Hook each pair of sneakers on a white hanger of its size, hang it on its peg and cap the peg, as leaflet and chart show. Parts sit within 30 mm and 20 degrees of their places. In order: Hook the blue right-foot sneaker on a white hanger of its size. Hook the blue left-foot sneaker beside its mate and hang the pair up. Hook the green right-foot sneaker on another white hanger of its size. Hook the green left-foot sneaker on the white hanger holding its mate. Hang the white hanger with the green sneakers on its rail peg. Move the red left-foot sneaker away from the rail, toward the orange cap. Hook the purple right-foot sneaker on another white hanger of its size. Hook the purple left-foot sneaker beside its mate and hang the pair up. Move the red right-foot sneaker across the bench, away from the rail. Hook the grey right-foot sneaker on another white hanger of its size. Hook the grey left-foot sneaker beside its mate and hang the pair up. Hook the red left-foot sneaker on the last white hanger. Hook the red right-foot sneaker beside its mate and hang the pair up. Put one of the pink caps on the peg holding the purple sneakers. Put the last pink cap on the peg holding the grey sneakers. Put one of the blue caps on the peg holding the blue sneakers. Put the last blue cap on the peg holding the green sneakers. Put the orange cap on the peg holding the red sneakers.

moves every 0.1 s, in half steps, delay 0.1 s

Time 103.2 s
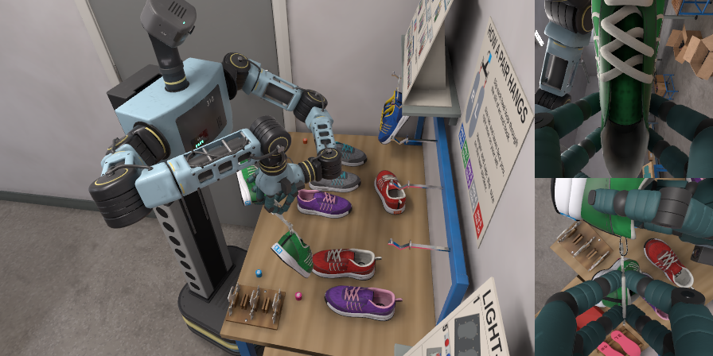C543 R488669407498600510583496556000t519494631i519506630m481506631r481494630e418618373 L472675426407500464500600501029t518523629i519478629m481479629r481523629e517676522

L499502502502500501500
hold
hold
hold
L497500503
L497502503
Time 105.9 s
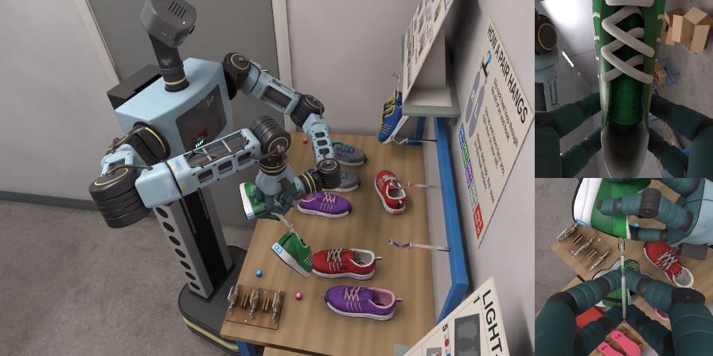C543 R488669407498600510583496556000t519494631i519506630m481506631r481494630e418618373 L473689425408508462520593471029t518523629i519478629m481479629r481523629e514680522

L513534482434500451500t501483495i499532484m499530486r499467483
L515528479435500453500
L517524477437500454500
L518520476440500457500
L517516477444500461500
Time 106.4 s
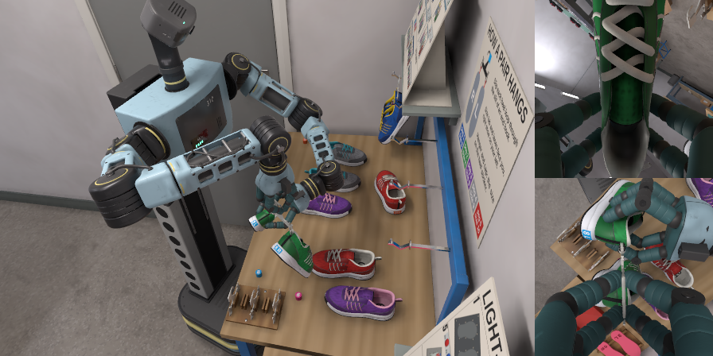C543 R488669407498600510583496556000t519494631i519506630m481506631r481494630e418618373 L477696420413520455548554431030t518523629i519478629m481479629r481523629e512683520

L515512479449500464500
L514508480456500468500
L510504485464500475500
L508502488473500480500t500487496i499525489m499523490r499474488
L504500495483498489500t500496499i500509497m500508497r500491497
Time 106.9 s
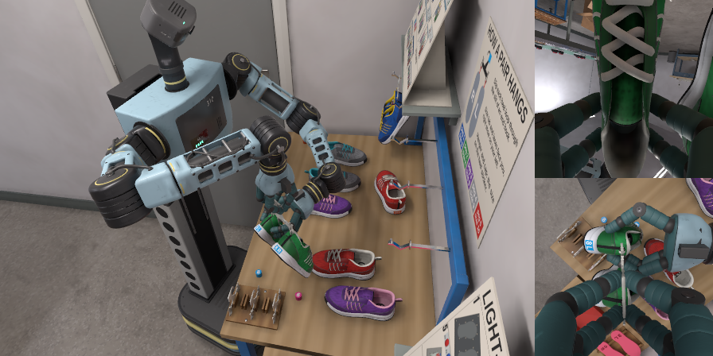C543 R488669407498600510583496556000t519494631i519506630m481506631r481494630e418618373 L480699415418523448556513418030t518523629i519478629m481479629r481523629e511684519

Lt500501500i500499500m500499500r500501500
Lt500503500i500497500m500497500r500503500
Lt500504500i500496500m500496500r500504500
Lt500515501i500485501m500484501r500515501
Lt500517501i500482501m500481501r500517501
